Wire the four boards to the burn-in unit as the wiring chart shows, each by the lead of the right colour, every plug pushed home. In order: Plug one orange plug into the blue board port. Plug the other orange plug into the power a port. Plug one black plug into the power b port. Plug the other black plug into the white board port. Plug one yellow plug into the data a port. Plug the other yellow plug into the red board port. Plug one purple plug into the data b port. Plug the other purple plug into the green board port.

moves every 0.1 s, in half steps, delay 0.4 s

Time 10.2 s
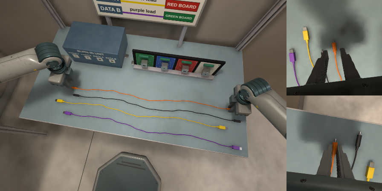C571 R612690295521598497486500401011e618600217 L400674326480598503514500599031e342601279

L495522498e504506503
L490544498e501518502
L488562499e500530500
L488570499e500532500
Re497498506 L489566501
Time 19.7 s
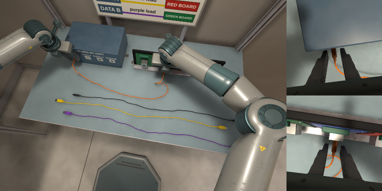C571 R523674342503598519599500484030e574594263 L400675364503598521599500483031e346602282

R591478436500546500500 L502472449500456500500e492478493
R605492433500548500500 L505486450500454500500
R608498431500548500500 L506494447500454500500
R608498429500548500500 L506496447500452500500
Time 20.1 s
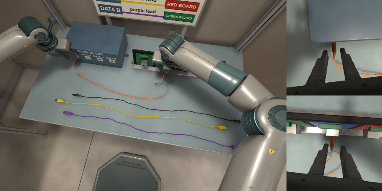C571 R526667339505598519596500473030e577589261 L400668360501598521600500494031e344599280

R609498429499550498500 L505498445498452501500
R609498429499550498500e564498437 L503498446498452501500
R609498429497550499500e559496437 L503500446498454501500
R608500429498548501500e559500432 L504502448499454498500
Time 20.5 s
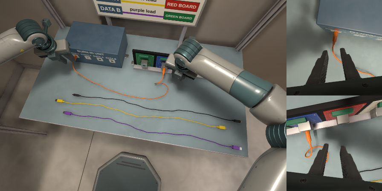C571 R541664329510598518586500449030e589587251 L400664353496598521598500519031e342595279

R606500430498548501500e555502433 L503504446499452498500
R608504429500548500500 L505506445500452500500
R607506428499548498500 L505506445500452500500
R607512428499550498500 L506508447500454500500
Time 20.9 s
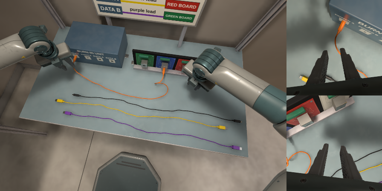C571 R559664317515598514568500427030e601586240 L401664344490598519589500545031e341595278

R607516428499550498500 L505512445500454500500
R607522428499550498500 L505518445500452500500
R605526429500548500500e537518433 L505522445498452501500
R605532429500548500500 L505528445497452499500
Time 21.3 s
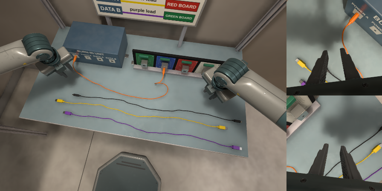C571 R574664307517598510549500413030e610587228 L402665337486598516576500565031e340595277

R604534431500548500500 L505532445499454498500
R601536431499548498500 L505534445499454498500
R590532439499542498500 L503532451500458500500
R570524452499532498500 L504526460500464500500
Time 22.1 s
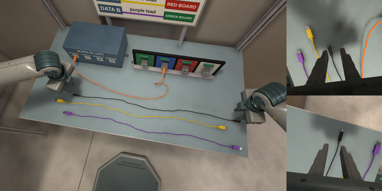C571 R611674283520598498493500400030e623594204 L404673319480598506529500596031e340599278

hold
hold
hold
hold
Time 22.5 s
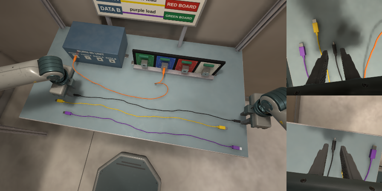C571 R616676280520598496483500401030e624595201 L404676315479598504519500598031e340601278

R497498499
L495500498
hold
R496498497
L499498498
hold
L499498498500498500500
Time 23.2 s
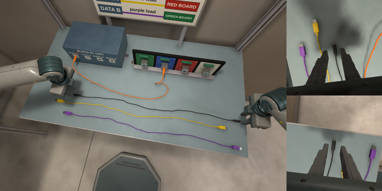C571 R616676280521598496483500401030e624595201 L404676315479598504519500598031e340601278

R499500498 L499502498
R499512498 L499514498
R499528498 L497530499500498500500e507510505
R497550499503498501500 L498552501
R498566501e498516513 L498568501500496500500
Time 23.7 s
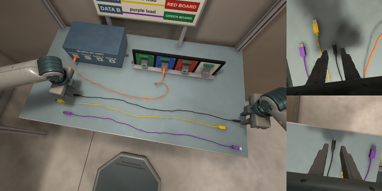C571 R616676280521598496483500401030e624595201 L404676315479598504519500598031e340601278

R499564498 L497566499
R499552498 L497554499
R499532498500500500500 L497534499
hold
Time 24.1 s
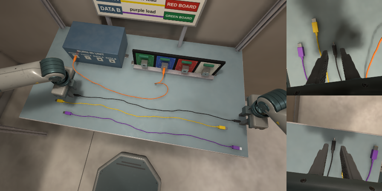C571 R616680280521598496483500401030e624597201 L404680315479598504518500598031e341602278

hold
R499498498500500500469 L499498498500500500469
hold
L499498498
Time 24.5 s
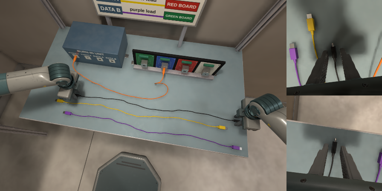C571 R616690280520598497484500401030e624599203 L403690316479598503516500599031e342606279

hold
hold
hold
R496484500502494499500 L500484500500506500500
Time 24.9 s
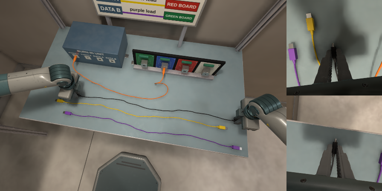C571 R616690280520598497484500401012e624599203 L403691316479598503516500599012e342607279

R493468504502488499500 L501470502500512500500
R488444511500476500500 L502446508502524499500
R480428517500468500500 L503430514500534500500
R470426529500460500500 L505428522500540500500
R461434537500456500500 L507434530500544500500
R454444545500454500500 L510446536500546500500
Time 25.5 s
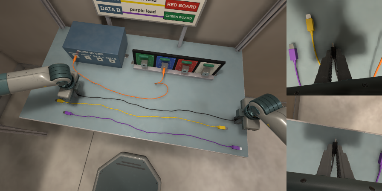C571 R616689280521598498486500401011e624599202 L404689316479598504519500598011e342606279

R451452549500452500500 L510452540500546500500
R449458549500452500500 L510458540500546500500
R447460550500452500500e480478544 L512460539500548500500
R447464550500454500500e478478548 L512466539500548500500
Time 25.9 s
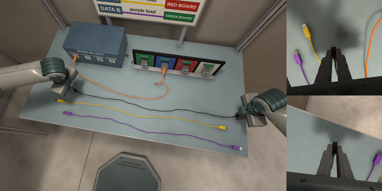C571 R612678284521598502507501400011e623595203 L405678319481598508539500592011e341601278

R447470550500454500500 L512470539502548499500
R447476550502454499500 L512476539502546499500
R447480550502452499500 L512480539502546499500e510488506
R447484549502452499500 L512486539500546500500
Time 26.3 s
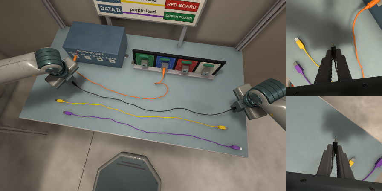C571 R604671293519598507533500406011e621592209 L406671326483598512562500579011e342597279

R447488549500452500500 L512490539500548500500
R447492549501454502500 L513494538500548500500
R447494550501454502500 L513496538502548499500
R447496550503454501500 L512498539502546499500
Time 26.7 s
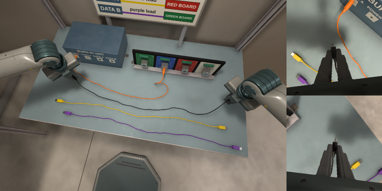C571 R596667301517598512557500418011e618590215 L409667333488598517580500559011e343595279

R449500549502452499500 L512502539502546499500
R452506550502452499500 L513508541503546501500
R459514551502452499500 L514514543503546501500
R471526552500454500500 L513524545503546501500
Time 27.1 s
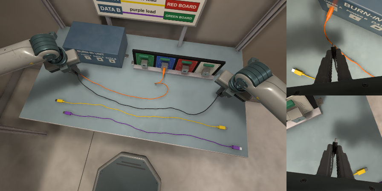C571 R587665310513598516577500436012e615589222 L411666339493598519593500535011e344595280

R481538551500456500500 L511534546500544500500
R493540542502464499500 L510538540500538500500
R497536533502472499500 L505534531500528500500
R501522520 L503522519502518499500
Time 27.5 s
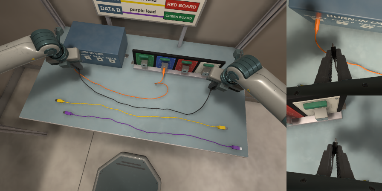C571 R580666318508598519591500459012e611590229 L413667346498598521600500510011e346596281

Re490504515
L501502502
R500496500500498500500
hold
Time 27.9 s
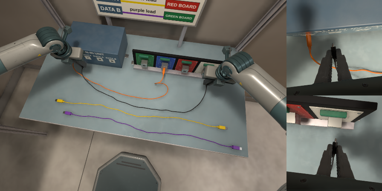C571 R578673326504598520598500480012e607594234 L415673353502598520599500488011e349600283

R499498498
hold
R497498499
R497498504 L504498503
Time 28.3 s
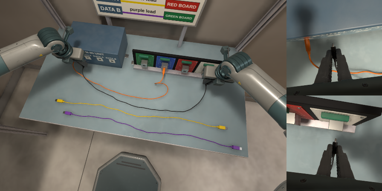C571 R578674327504598521599500483012e607594235 L415675355504598521599500484011e349601284

R496498509 L506498506
R495500512 L507498510
R498500513 L507498510
R499498512 L506498511503500501500
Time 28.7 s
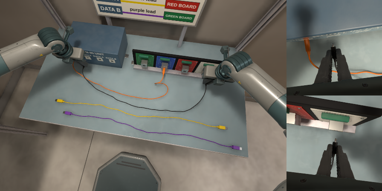C571 R578674328503598520599500484012e607594235 L415675355504598521599500484011e349601284

R498496510 L505496509
R498496510502498499500 L505496509
R500498509 L503498510
R501498511 L501498511
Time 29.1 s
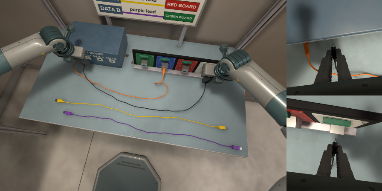C571 R577675330503598520599500484012e605594237 L416675357503598520599500484011e351601285

R501498511 L501498511
R501498511 L501498511
R501496515 L501498515
R502498521 L503498519
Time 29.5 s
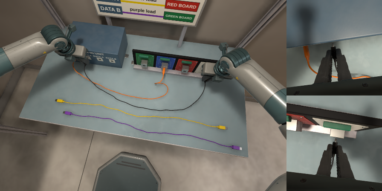C571 R577675332503598521599500484012e604594238 L417675358503598521599500484011e353601285

R503498523 L503498523502500499500
R501498524 L503498523
R503498523
L502498517
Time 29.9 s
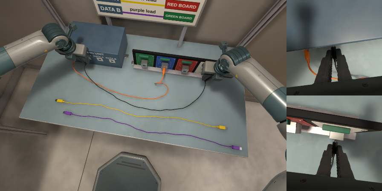C571 R578675333503598520599500485012e603595239 L417675360503598521599500484011e354601286

R501498511 L501498511
R500498504 L499498503
R499498498 L499498498
R498498496 L499498494
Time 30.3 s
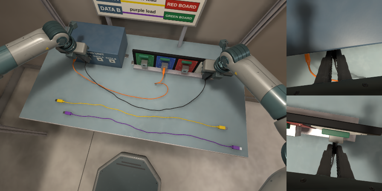C571 R578675334503598519599500484011e601595242 L418675361503598520599500484011e357601287

R497498495 L498498492
R497498495503500501500
hold
hold
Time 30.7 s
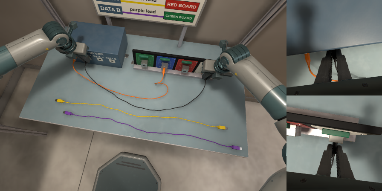C571 R578675334504598520599500484011e602595241 L418675361503598521599500484011e356601287

R498496496
hold
R498496496500500500519 L499498494498500501520
hold
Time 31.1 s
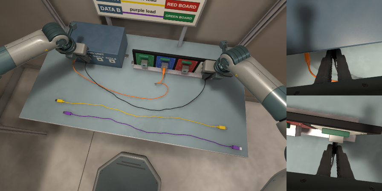C571 R578675334503598521599500484011e603595240 L418675361504598522599500484011e354601287

hold
hold
R501498497 L499496498
R499486494500504500500 L500486496500496500500
R498470488500508500500 L497470490500492500500e499482498
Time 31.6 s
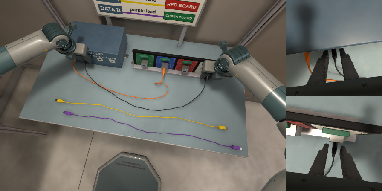C571 R578675334503598521599500484030e603595240 L417675361503598521599500484031e354601286

R500448475500518500500 L492450477502482499500e494472497
R504438461500528500500 L484438465502472499500e483462489
R510448447500538500500 L476448454500464500500e476474485
R516466440500544500500 L467464447500458500500e473480483
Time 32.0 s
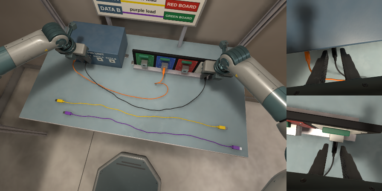C571 R578674334503598521599500484030e603595239 L417675361503598521599500484031e354601286

R518484436498548501500e522486468 L464482444497454499500
R520494435498548501500e522488465 L461494444497452499500
R522496434498548501500 L460496442497452499500
R521498432498548501500 L459498440500452500500
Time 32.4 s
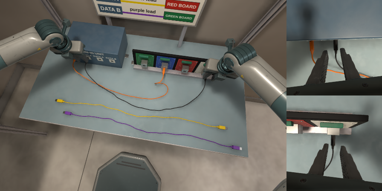C571 R578666329506598521596500471030e606590236 L415666356500597522600500497031e351595284

R520498431498548501500 L459498440500454500500
R520498431500548500500 L460500442500454500500
R520500431500548500500 L460500442498454501500
R520502431500548500500 L460502442498452501500
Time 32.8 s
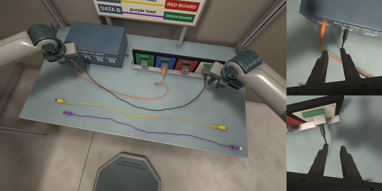C571 R581664320511598519586500449030e610588229 L410664349496598521598500520031e345594281

R520504431498548501500 L461504439498452501500
R520506431498548501500 L461506439499452498500
R520510431498548501500 L461508439499452498500
R520512431498550501500 L459512440499452498500
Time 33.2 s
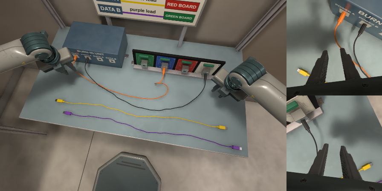C571 R585664308516598515566501425030e614587223 L403665338490598519588500548031e339593277

R520516431500550500500e516504467 L461516439498454501500
R520520431500548500500 L462520441498454501500
R518524432500548500500 L462524441498454501500
R518528432498548501500 L461528439500452500500
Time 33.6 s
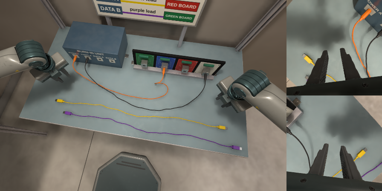C571 R588665297518598510544501410030e617588216 L396666329485598516571499570031e334594273

R518532432498548501500 L461532439500452500500
R518534432498546501500 L462534441500454500500
R515530442500540500500 L468530449499462498500
R511524453500532500500 L475524461499470498500
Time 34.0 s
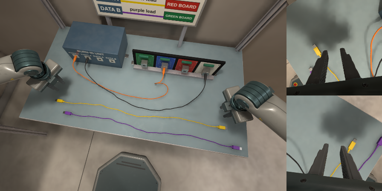C571 R591669286520598505517501401030e620590210 L390669319482598511550500586031e329596268

L486514473498482501500
R503506485 L493506488498490501500
hold
hold
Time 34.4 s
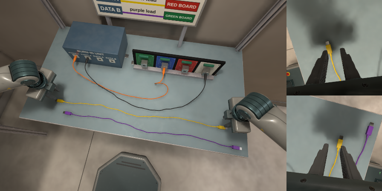C571 R594674275520598499491500400030e623593203 L384674310480598506526500596031e324599263

L499498498
hold
R499506498 L499506498
R499520498 L499520498e502504504
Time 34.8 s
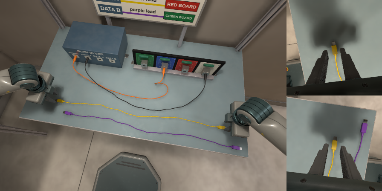C571 R595676272520598497483501402030e624594201 L382676307479598503518500598031e323600262

R499542498 L499542498500498500500e504512507
R501562497499498498500 L499562498e508520507
R500568496 L499570498502496499500e506524506
R501560497 L501562497e506522506
R499542498 L501542497e505520504
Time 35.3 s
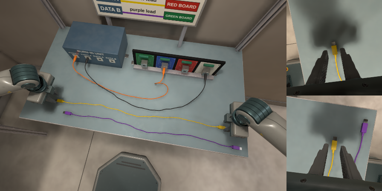C571 R595678272520598497483500402030e624594201 L382678307479598503518501598031e323601262

R499522498 L501522497e505514504
L499508498e505504504
Le505500504
R501500497501500502469 L499500498500500500469
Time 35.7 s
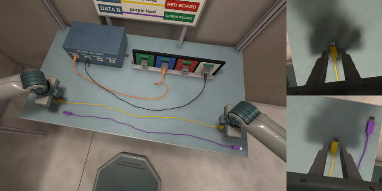C571 R595689272521598496484500401030e623598204 L382689307479598503516500599031e324604263

hold
R499498498
R499498498500500500500
hold
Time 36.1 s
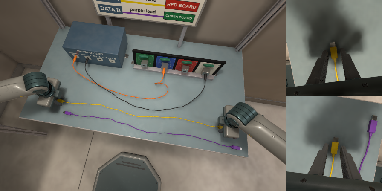C571 R595691272521598496484500401030e623599204 L382691307479598503516500599031e324605263

R499498498
hold
hold
R498484501500494500500 L503484501500506500500
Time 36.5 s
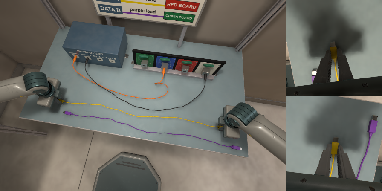C571 R595691272520598497484500401015e623599204 L382691307479598503516500599015e324605263

R494468506500488500500 L506468503500514500500
R487444514500476500500e497476506 L514444509500524500500
R478428523500466500500e492468515 L522428516500534500500
R468426537500460500500e489468526 L534428525500540500500
R456436548500456500500e483470541 L546436535500544500500
R448446559500454500500e475472556 L554446542500546500500
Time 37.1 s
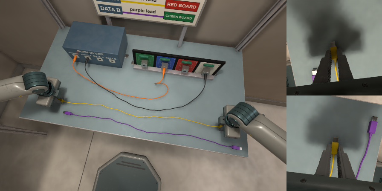C571 R595689272520598497486500401015e623598204 L383689308480598504519500598015e324604263

R443454564500452500500e473472560 L557452544500548500500
R440458566501452502500 L560458545500548500500
R440460566501452502500 L561460547502546499500
R440464566501454502500 L563466546502546499500
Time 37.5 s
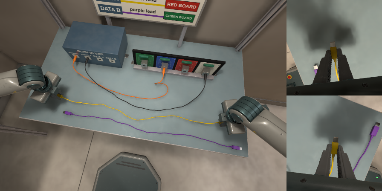C571 R591679276520598501504500400015e622594206 L387679310481598507536500593015e326600266

R439470564501454502500 L563470546502546499500
R440476566501454502500 L562476544500548500500
R438482567501452502500 L562480544500548500500
R439486564500452500500 L564484543500548500500
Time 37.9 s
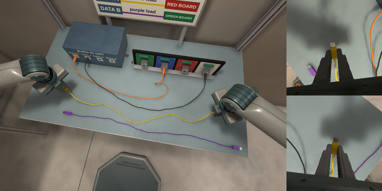C571 R581671288519598506533500406015e618589216 L397671319484598512562500578015e333596272

R439490564500452500500 L565488545502546499500
R439492564501454502500e455492560 L563492546502546499500
R437494565501454502500e456498557 L562494544502546499500
R439496564501454502500e455498556 L562498544499548498500
